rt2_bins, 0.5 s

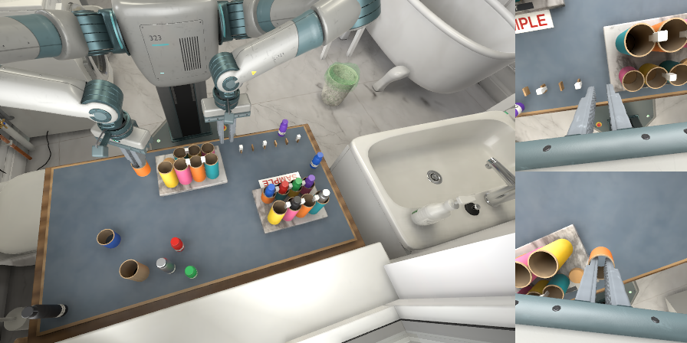R 456 -192 99, 0 -1 -100, -55 -84 0, 12. L 438 81 113, 0 0 -100, -5 -100 0, 20. Base. Camera 901 -46 778, -42 24 -88, 32 94 11

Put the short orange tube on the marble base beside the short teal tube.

0 116 163 115 128 128 128 221 128 153 103 128 128 128 215 128 128 128
